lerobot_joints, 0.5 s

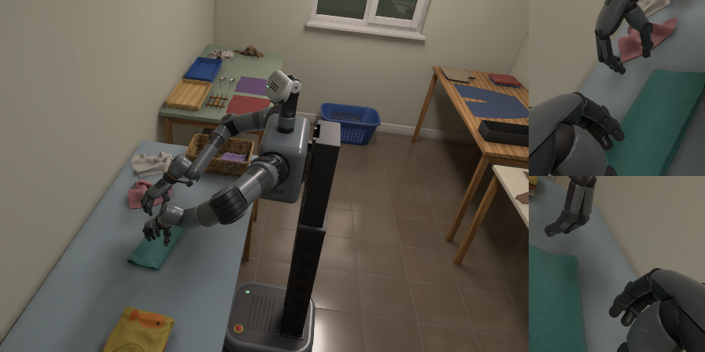R joints 55 37 -78 103 29 -44 46, 542 88 909, 11 9 -99, 65 74 14, 43, tips 17 17 123, 26 77 125, 6 77 124, -15 77 121. L joints 85 98 -125 131 39 -17 48, 458 263 923, -4 1 -100, -83 56 4, 43, tips 17 -17 124, 26 -77 125, 6 -77 124, -15 -77 121. Torso joints 711. Base. Camera -18 1423 2098, 7 -82 -57, -98 -15 9
{"right_j1.pos": 55.1, "right_j2.pos": 36.9, "right_j3.pos": -78.3, "right_j4.pos": 103.5, "right_j5.pos": 29.1, "right_j6.pos": -43.5, "right_j7.pos": 46.1, "right_grip.pos": 45, "right_thumb_x.pos": 16.6, "right_thumb_y.pos": 17.3, "right_thumb_z.pos": 123.2, "right_index_x.pos": 26.3, "right_index_y.pos": 76.7, "right_index_z.pos": 124.7, "right_middle_x.pos": 5.6, "right_middle_y.pos": 77.0, "right_middle_z.pos": 124.4, "right_ring_x.pos": -15.3, "right_ring_y.pos": 76.8, "right_ring_z.pos": 121.1, "left_j1.pos": 84.6, "left_j2.pos": 98.0, "left_j3.pos": -124.9, "left_j4.pos": 131.3, "left_j5.pos": 38.5, "left_j6.pos": -16.6, "left_j7.pos": 47.7, "left_grip.pos": 45, "left_thumb_x.pos": 16.7, "left_thumb_y.pos": -17.0, "left_thumb_z.pos": 123.6, "left_index_x.pos": 26.2, "left_index_y.pos": -76.5, "left_index_z.pos": 124.7, "left_middle_x.pos": 5.6, "left_middle_y.pos": -76.9, "left_middle_z.pos": 124.4, "left_ring_x.pos": -15.3, "left_ring_y.pos": -77.4, "left_ring_z.pos": 121.3, "t1.pos": 711.4, "forward.pos": 0.0, "left.pos": 0.0, "turn_left.pos": 0.0}

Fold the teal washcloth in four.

{"right_j1.pos": 64.3, "right_j2.pos": 34.0, "right_j3.pos": -82.7, "right_j4.pos": 96.4, "right_j5.pos": 48.7, "right_j6.pos": -37.4, "right_j7.pos": 30.3, "right_grip.pos": 45, "right_thumb_x.pos": 16.6, "right_thumb_y.pos": 17.0, "right_thumb_z.pos": 123.2, "right_index_x.pos": 26.5, "right_index_y.pos": 76.7, "right_index_z.pos": 124.7, "right_middle_x.pos": 5.6, "right_middle_y.pos": 77.0, "right_middle_z.pos": 124.3, "right_ring_x.pos": -15.5, "right_ring_y.pos": 76.8, "right_ring_z.pos": 121.0, "left_j1.pos": 93.7, "left_j2.pos": 92.9, "left_j3.pos": -131.3, "left_j4.pos": 130.5, "left_j5.pos": 69.7, "left_j6.pos": -10.3, "left_j7.pos": 7.2, "left_grip.pos": 45, "left_thumb_x.pos": 16.8, "left_thumb_y.pos": -16.8, "left_thumb_z.pos": 123.6, "left_index_x.pos": 26.5, "left_index_y.pos": -76.5, "left_index_z.pos": 124.7, "left_middle_x.pos": 5.6, "left_middle_y.pos": -76.9, "left_middle_z.pos": 124.4, "left_ring_x.pos": -15.5, "left_ring_y.pos": -77.4, "left_ring_z.pos": 121.3, "t1.pos": 708.5, "forward.pos": -0.1, "left.pos": 0.0, "turn_left.pos": 0.0}
